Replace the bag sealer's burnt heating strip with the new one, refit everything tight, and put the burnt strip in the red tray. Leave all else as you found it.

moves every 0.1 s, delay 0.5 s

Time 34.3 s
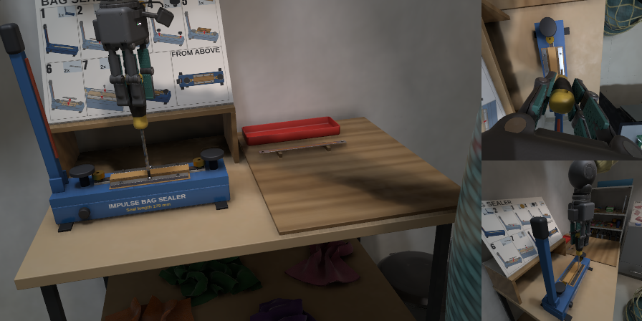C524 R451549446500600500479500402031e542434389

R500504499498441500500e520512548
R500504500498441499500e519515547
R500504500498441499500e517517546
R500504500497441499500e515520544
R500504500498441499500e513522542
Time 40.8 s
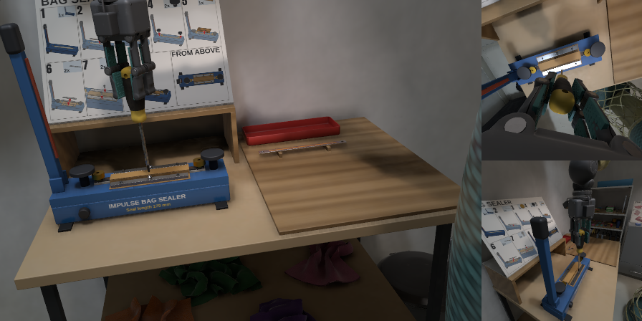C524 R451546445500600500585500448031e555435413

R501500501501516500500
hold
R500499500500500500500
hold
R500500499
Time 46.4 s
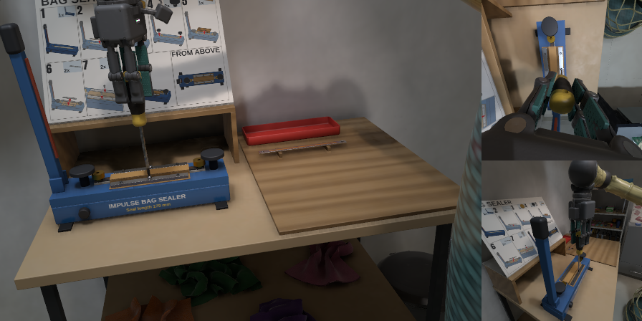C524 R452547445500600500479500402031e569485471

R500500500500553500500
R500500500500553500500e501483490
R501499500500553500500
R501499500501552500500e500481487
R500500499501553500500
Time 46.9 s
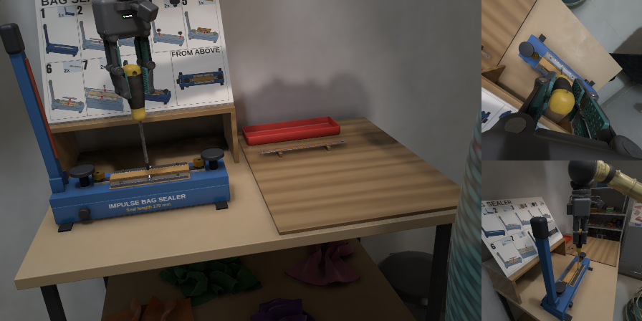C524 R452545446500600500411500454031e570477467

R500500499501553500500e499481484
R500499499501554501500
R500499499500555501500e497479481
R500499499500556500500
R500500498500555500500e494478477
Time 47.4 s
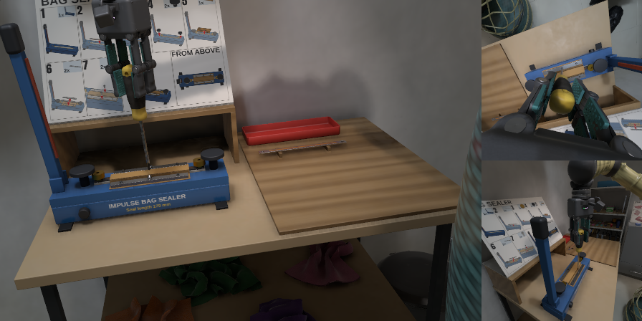C524 R452545446500600500414500551031e569467461

R500499498501555500500
R501499499501555500500e493479473
R500499499501557500500
R500500499500558501500e490480469
R500499499501558501500
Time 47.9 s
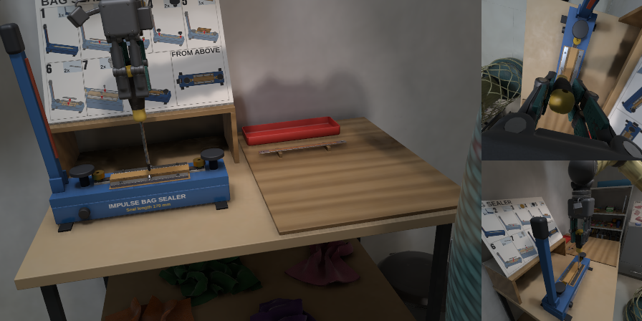C524 R452545446500600500502500600031e568456450

R500499499501557500500e487482465
R500499499500558500500
R499500500500559500500e484486462
R500499500501558500500
R500499500501557500500e482490460
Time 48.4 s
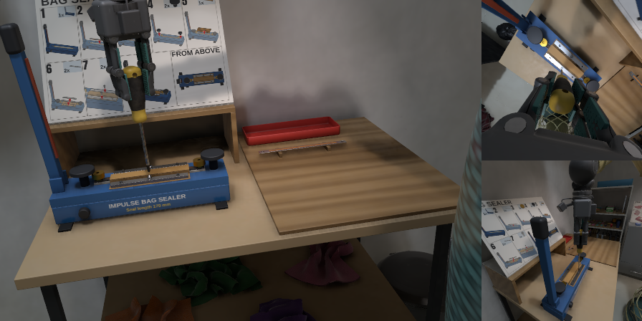C524 R452546445500600500590500544031e564444435

R500499500501558500500
R500500501501558500500e480495459
R500499501501558500500
R501499501501557500500
R501499500501541500500e486502472
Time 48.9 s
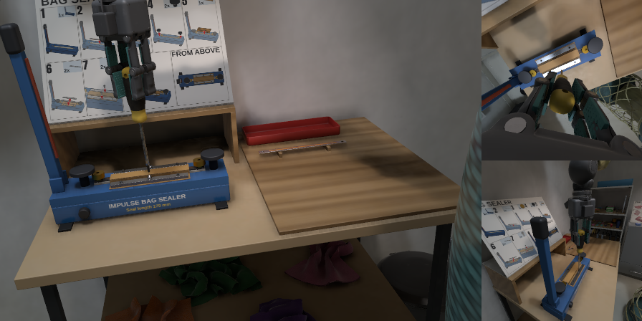C524 R451545445500600500579500439031e555435414

R500500499501516500500
R501500501500503500500
hold
hold
R499500499500500500500
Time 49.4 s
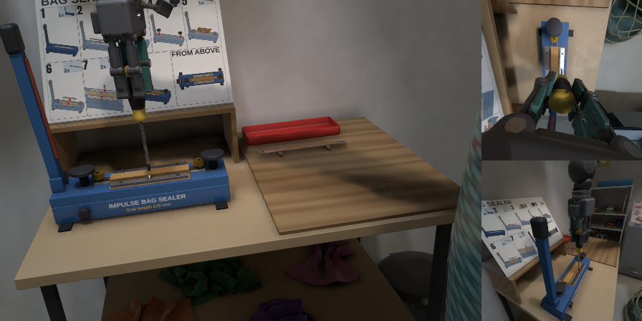C524 R452545446500600500483500401031e544433390

hold
R499502500
R498505500
R497507500
R499506500
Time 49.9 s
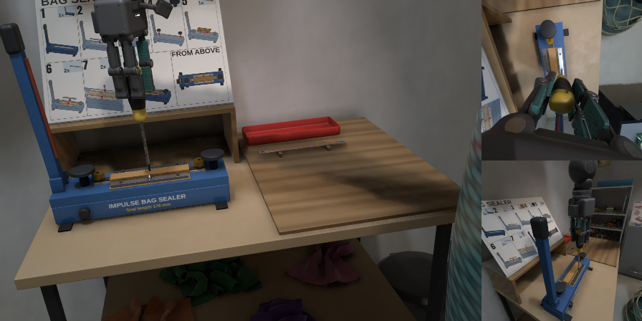C524 R452545446500600500476500403031e543433388

R500505500500497501500
R500505499500491501500
R499506499500475500500
R499504499499455500500
R500504500499444500500e521501544
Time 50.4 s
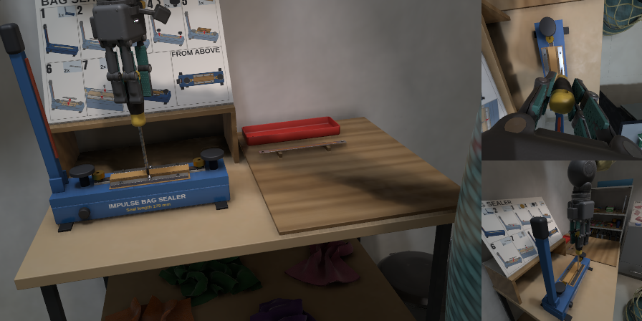C524 R451548446500600500476500403031e542434389

R501505500498441501500e523504549
R500505501497441500500e522507549
R499505500498441500500e519510547
R499505500498440500500e519513547
R500505500498441500500e518516545
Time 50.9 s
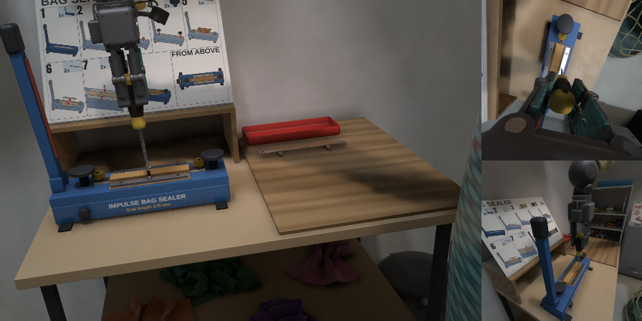C524 R450549445501600501526501403031e545434395

R500505501498441500500e516519544
R499505501498441500500e515521543
R499505501498441500500e513523541
R499505501498441501500e512523538
R499505501498441501500e512524536
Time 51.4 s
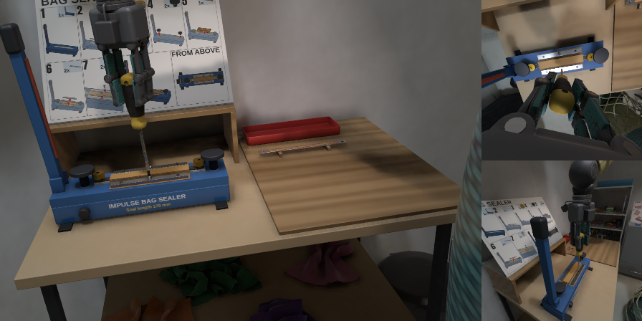C524 R451549445501600501598499481031e555438418

R499505501499443501500e510525533
R499505501499443501500e509525530
R500505501499444501500e508524527
R500505501499444500500e507525526
R500505501500443500500e506524524
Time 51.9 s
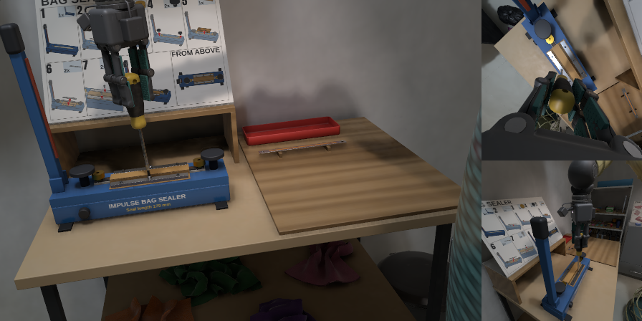C524 R450549445501600501560499580031e562448439

R500505501500445500500e505522520
R501505501500445501500e505521518
R500505501500446501500e505521517
R500504501500446501500e503521516
R499504501500447500500e502521515
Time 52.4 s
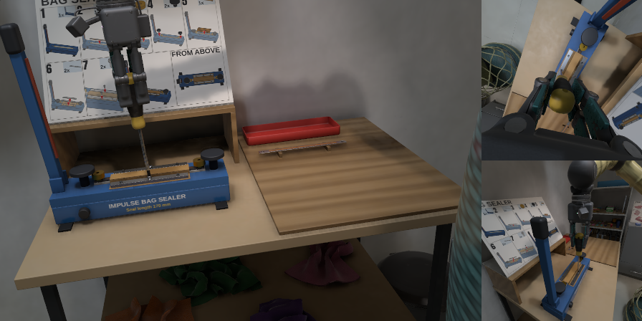C524 R450549445501600500459500591031e566460454

R500504501500446501500e502521514
R500504500500446501500e503520513
R500504500500447501500e502519512
R500504500500446501500e502518511
R500504500499446500500e501518510
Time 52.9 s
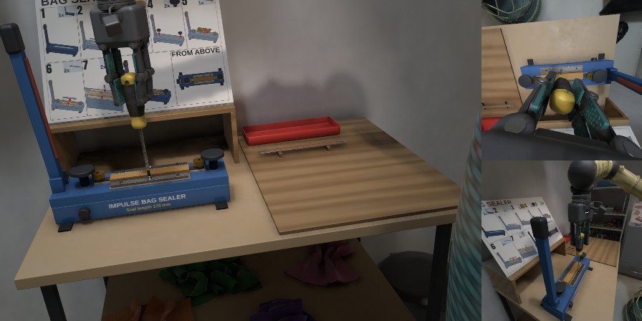C524 R451549445501600500401501511031e568471463

R500504500499448500500e501518509
R500504500499456500500e501516508
R500504500499476501500
hold
hold
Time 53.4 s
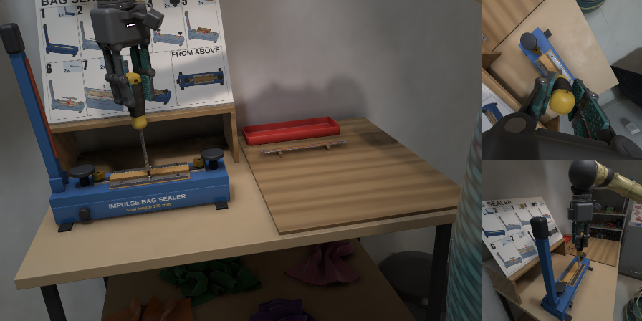C524 R451549445501600500439501421031e568481469

R499504500500500500500
hold
hold
R500501500
R500497500
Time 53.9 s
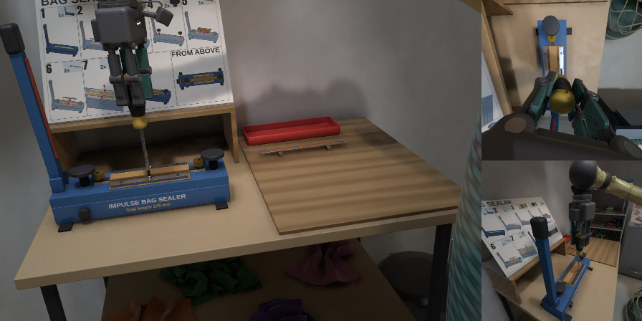C524 R452549445500600500484500401031e569486472

R500492500500505500500
R500488500500512501500
R500491500500529501500e502490496
R500496501500545500500e501487494
R499498501500551500500e500484492
R500499500501552500500
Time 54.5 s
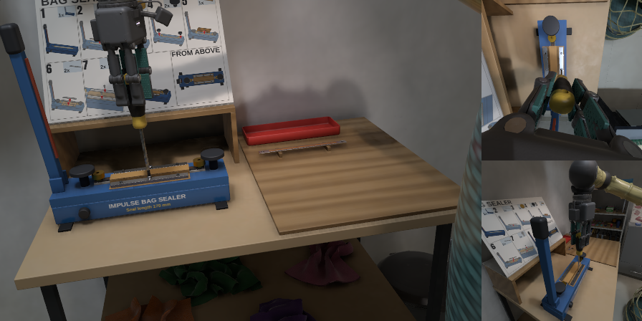C524 R451548445500600500484500401031e569486471

R500499500501553500500e501483490
R500499500500553501500
R500500501500553501500
R501500500500553500500e500482488
R500499499500552500500
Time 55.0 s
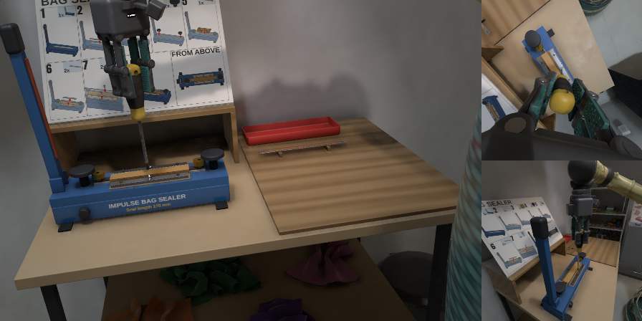C524 R451545446500600500429500429031e569479468

R500500500501552500500e498481486
R501500500501553500500
R500499499500554501500e498480483
R500499499500555501500
R500500500500556500500e495479479
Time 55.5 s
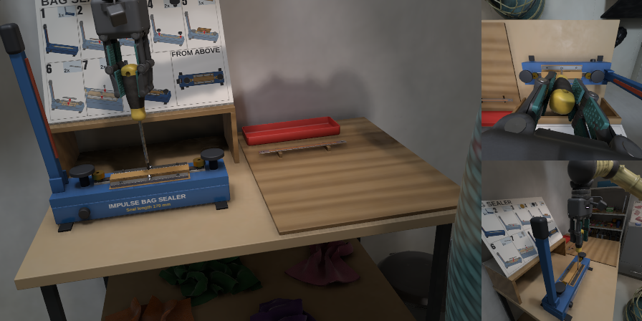C524 R451545446500600500403500524031e569469462

R500499499501556500500
R500499499501555500500e493479475
R501499498500556500500
R501500499500556500500e492479472
R500499499501557500500
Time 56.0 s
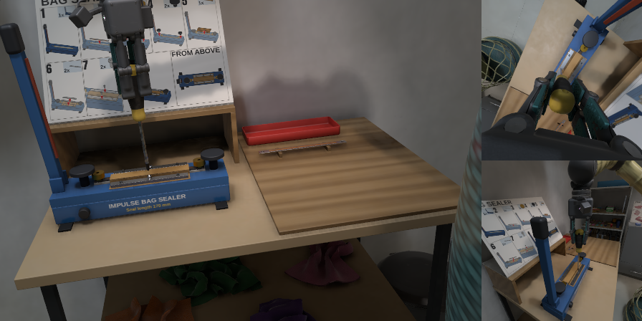C524 R451545446499600500470500595031e568458453

R500499498501558500500e489480466
R500499498501558500500
R501500500500558500500e487484464
R500499500500558501500
R500499500501558500500e484487460
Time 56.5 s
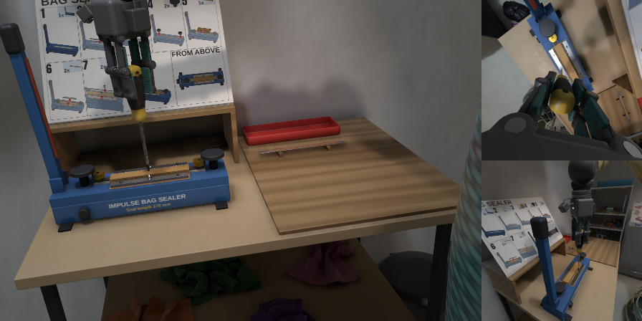C524 R452545446500600500570500572031e565446439

R500499499501558500500
R500499500501558500500e481492459
R500500500501557500500
R500500500501558500500e479498459
R500500500501558500500
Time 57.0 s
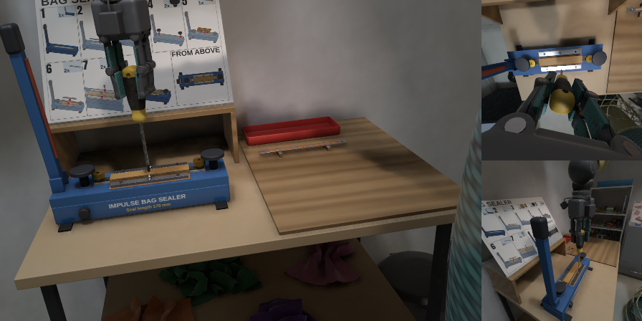C524 R452545445500600499595500468031e558436418

R500499500501541500500
R500499500501516500500
R501500501500503500500
hold
hold
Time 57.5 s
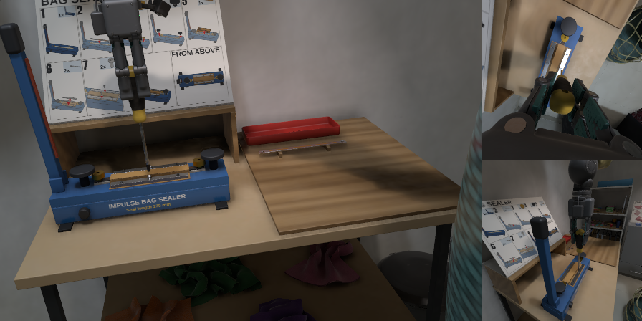C524 R452545445500600500513500401031e547433396

R499499499500500500500
hold
R500502500
R499505499
R499506498
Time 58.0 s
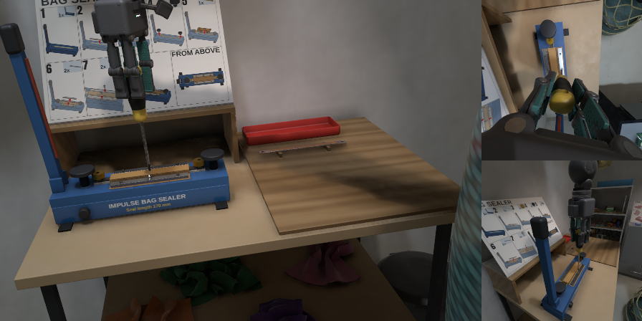C524 R452545446500600500476500403031e543433388

R499505499
R500505500500497500500
R500505500500491500500
R500504499499475500500e510500522
R500504499499455500500e518500536
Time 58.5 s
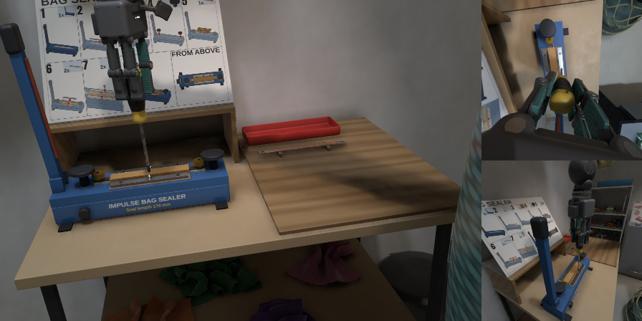C524 R451546445500600500476500403031e542434388

R500504500498444500500e522501545
R500504500497442500500e522504548
R500504500497441500500e522507549
R500504500498441500500e521511549
R500504500498441500500e519514548
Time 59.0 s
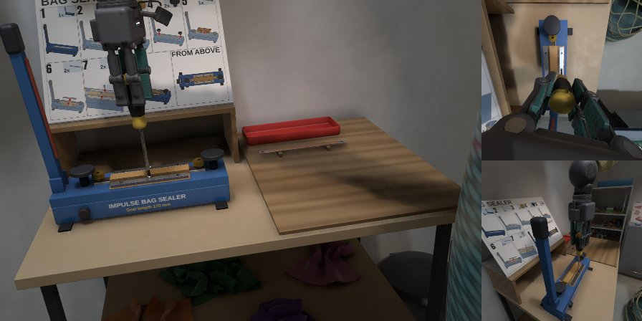C524 R451548445500600501495501400031e543434392

R500504501498441500500e517516546
R499504501498441500500e515519544
R499504501498440500500e514521542
R499504501498441500500e513523541
R499504501498441500500e512524539
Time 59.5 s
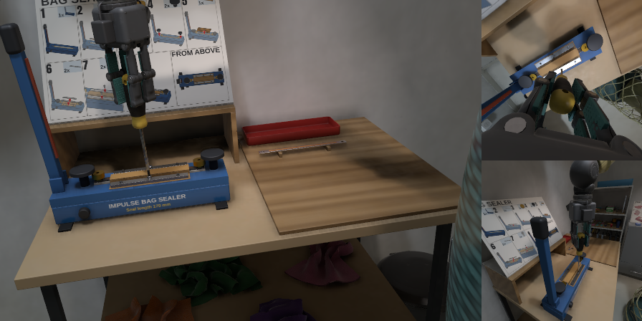C524 R451548445500600502586500449031e554436414

R499504501498441500500e511525536
R499504501498443500500e510525533
R499504500498443501500e509525531
R500504500498444501500e508524528
R500504500499444501500e507525526
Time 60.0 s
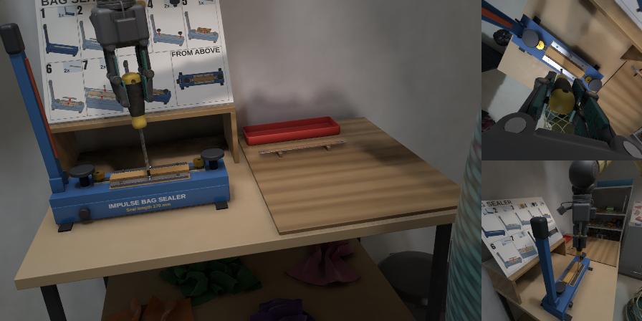C524 R451548445501600501583498556031e562445435

R500504500499444500500e506525524
R500504500499444500500e505524522
R500504500499445500500e504523520
R500504500499446500500e504522518
R500504500499446500500e503522516
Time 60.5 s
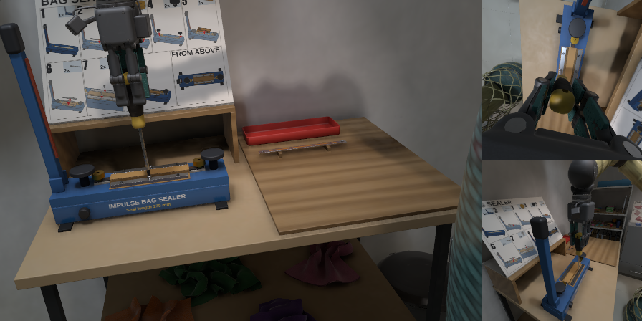C524 R451548445501600501489499599031e566457451

R500504500499447500500e503521515
R500504500499447500500e502521514
R500503500499446500500e502521513
R501503500499447500500
R501503500499447500500e502519511
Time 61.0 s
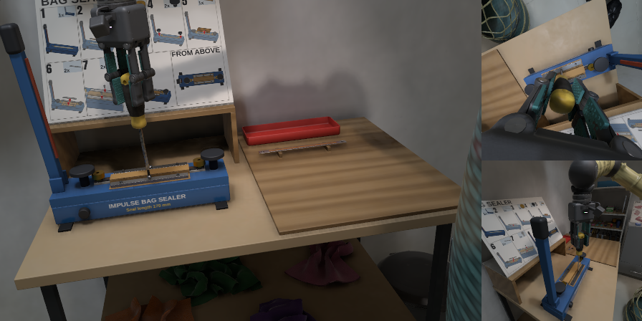C524 R451548445500600500408500540031e568469461

R501503500500446500500
R500503500500447500500e500518509
R500503499499457500500
R500503500499477500500
R500503500499493500500
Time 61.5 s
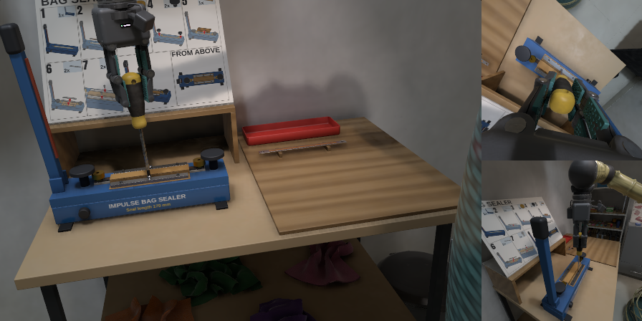C524 R451548445500600500417500443031e569479468

hold
hold
R499500499500502500500
R499496499500507500500
R500491501500517501500e502494498
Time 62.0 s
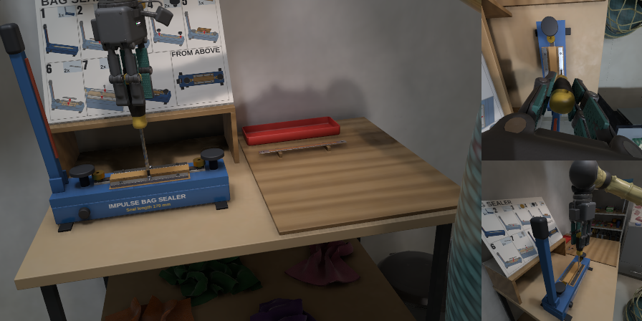C524 R452548445500600500483500401031e569486471

R500488503500527501500e503491497
R500491505500537501500e502488495
R498496507500545500500e501486493
R498499507500549500500e500485492
R499499508500552500500e500485492
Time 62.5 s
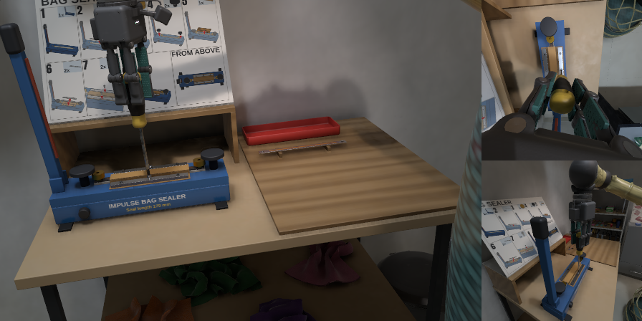C524 R451547445501600500476500403031e568485471

R499499508501552501500e500485492
R499500508501553501500e500485491
R499500508500553500500e499484489
R499500508500552500500e498484489
R498499508501553500500e498484488
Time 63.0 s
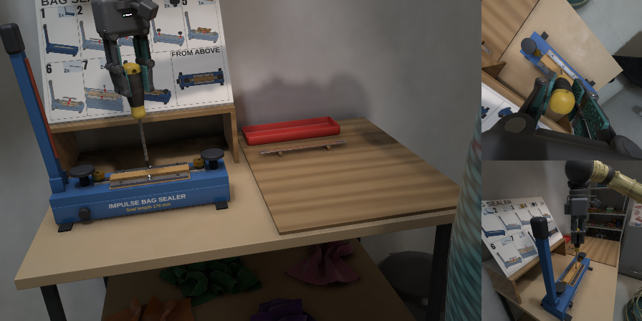C524 R451545449500600499414500450031e569478468

R498500508501552500500e497484487
R499500508501552501500e497484487
R499499508501552501500e497483486
R499499508500550500500e495484485
R499500507500545500500e495486486
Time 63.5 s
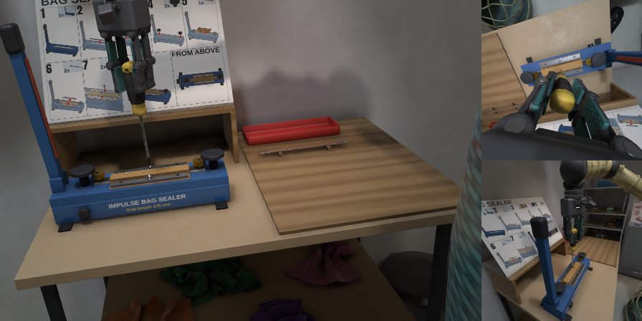C524 R450545453500600500412500547031e569470463

R499500505500534500500e496490489
R500499504501522500500e498493493
R500499502501510500500e499497497
R500500499500503500500
R500500499
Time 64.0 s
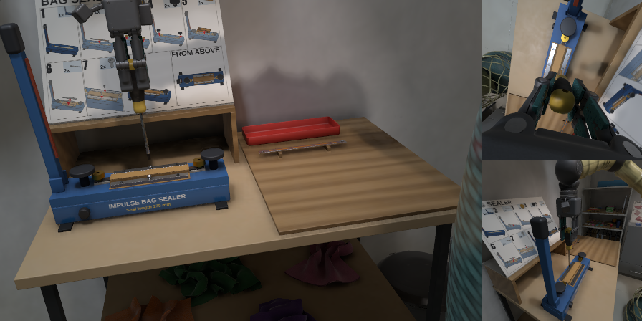C524 R449545458500600500490500599031e567461455

hold
hold
hold
hold
hold
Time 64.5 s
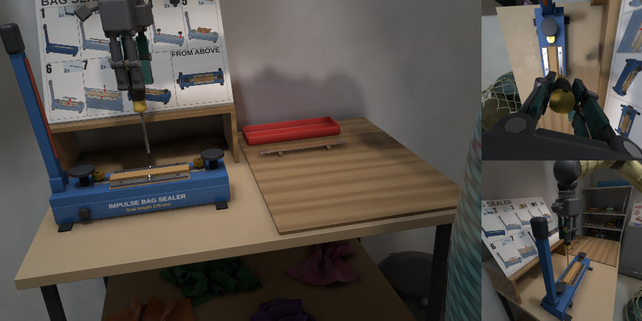C524 R449545459500600500519500598031e566458452

R499500499
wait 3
R501502499
R501506499
R500509500
R500510500
R500508499
R500505500
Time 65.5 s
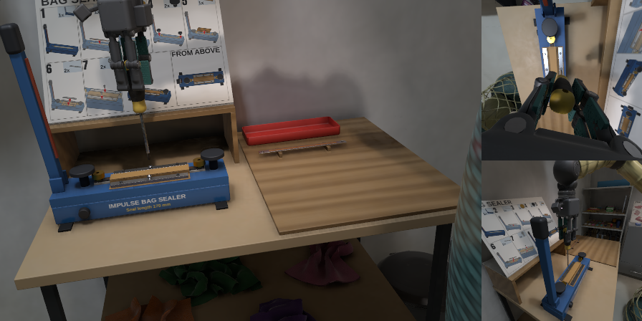C524 R449545459500600500518500598031e566458452

hold
hold
R500504500500478500500
R500504500500456500500e505518517
R500504501499449499500e505522520
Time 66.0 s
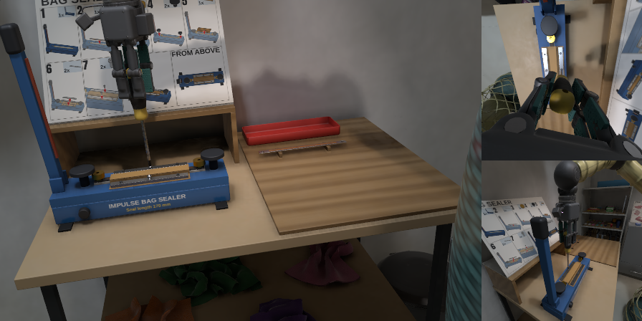C524 R449549459500600500518500598031e565459452

R500503502498448499500e505522519
R500503500499448500500
R500503499500448500500e504519515
R500503499500447500500
R500503500499447500500e503520514
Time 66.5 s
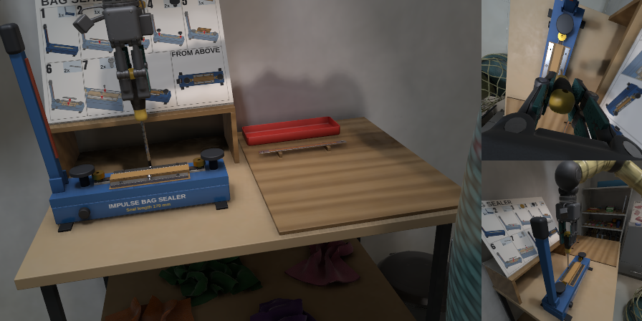C524 R449549459500600501476499597031e566462455

R501503500499448500500
R501503499499448500500e503518512
R501503499499448499500
R501503500499448499500e501519511
R501503500499448499500
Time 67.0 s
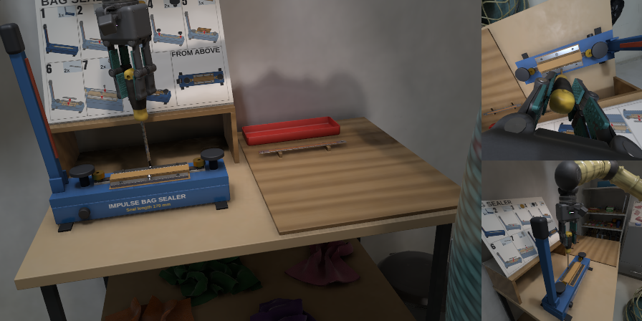C524 R449549459500600501406500533031e568472463

R501503500499447499500e501518510
R501503499499448499500
R501502499499452499500e500516507
R501503500499470499500
R501503500
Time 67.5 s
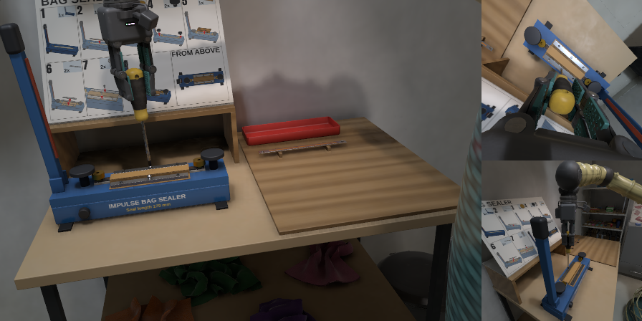C524 R449549458499600501421500439031e569481469

R501503499499498499500
hold
hold
hold
R499499500
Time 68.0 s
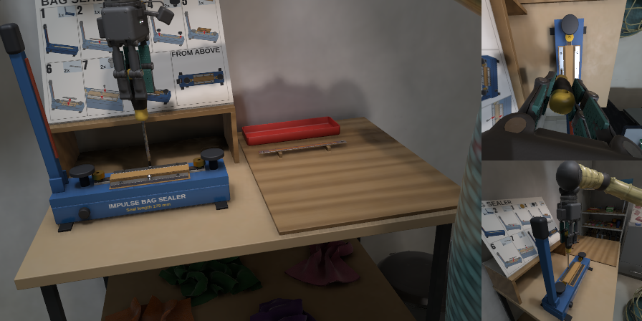C524 R450549458499600501484501401031e570488473

R498496501499501499500
R499491500499505499500
R500488500500512500500
R500491500501529500500e500490496
R499495501500545500500e500488494
R499499501500551500500e500486493
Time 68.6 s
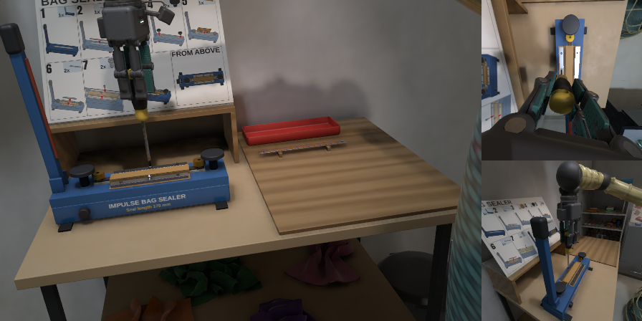C524 R450549458499600501485501401031e570488473

R500499500501552501500
R500499500501553501500e501484492
R500499500500553500500
R500500501500553500500e499485491
R500500500501554500500
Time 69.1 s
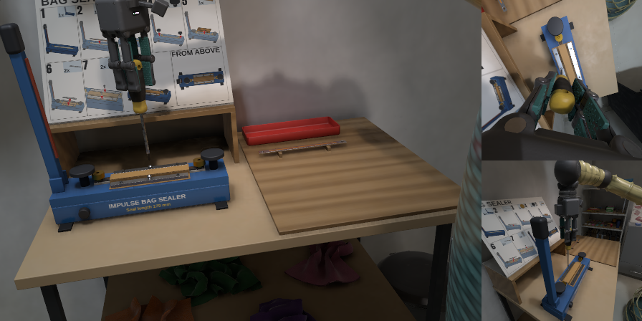C524 R449545459500600500445500417031e569483470

R501499499501553500500e499484489
R500499499500552501500
R500500500500553501500
R500499500500553500500e497482485
R500499499501553500500
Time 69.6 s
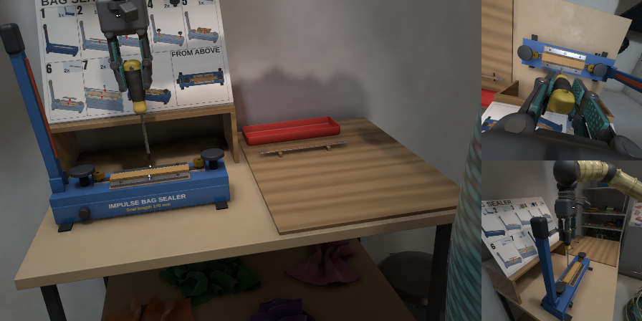C524 R449545459500600500400500502031e569475466

R500500499501554500500e495481483
R500499499501555500500
R500500499500556500500e494481480
R500499499500555501500
R501499499501555500500e493481477
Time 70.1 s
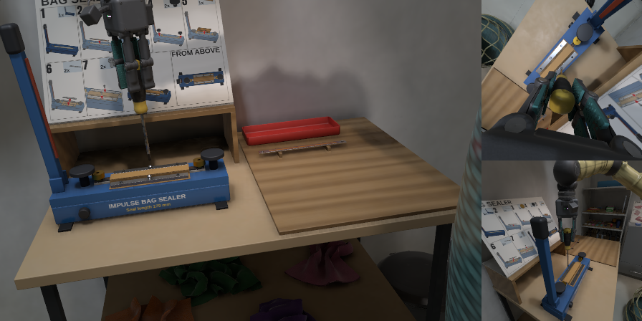C524 R449545459500600499450500587031e568465458

R501499498501557500500
R500499499501559500500
R500499499500558500500e488482471
R500499499500558500500
R500500500501559500500e486485468
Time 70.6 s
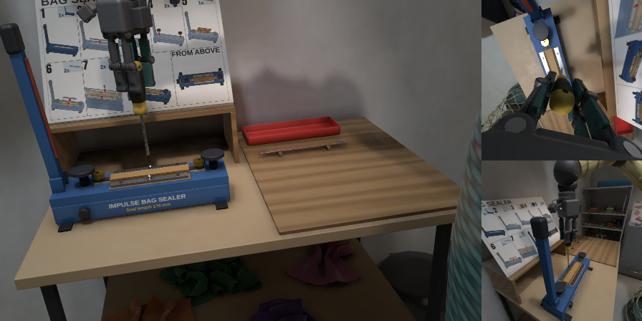C524 R449546459500600500550500586031e565454448

R500499499501558500500
R500499499501558500500
R500499500501558500500e482490464
R500500500501559500500
R501500501501558500500e481495464
